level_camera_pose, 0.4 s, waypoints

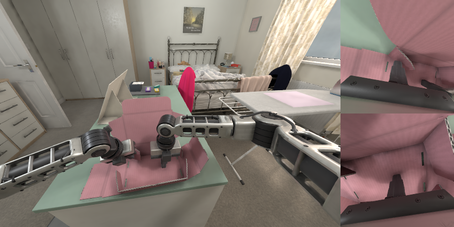R -28 444 298, -9 100 -1, 98 9 19, 0. L -170 415 319, 15 87 46, 95 -26 19, 0. Base. Head -8 32. Camera 459, 0 53 85, 100 0 0
R493611325491600499598509519000 L457604330515587546595474519000 B500500500 E500500

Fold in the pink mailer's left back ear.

R493613325491600498598509519000 L454604328515588546595474519001
